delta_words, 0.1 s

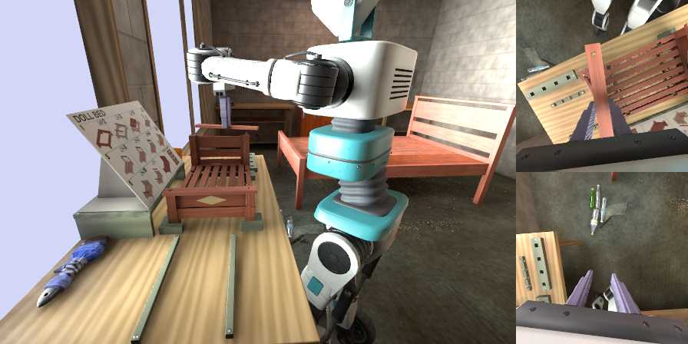R 271 172 1262, 0 100 0, 99 0 -15, 44. L -130 174 1003, 1 100 -1, -20 -1 -98, 31. Base. Camera 425, 0 36 93, 100 -1 0

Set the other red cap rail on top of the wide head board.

R right 0 L left 24 down 3 away 9 ccw 11 close 31
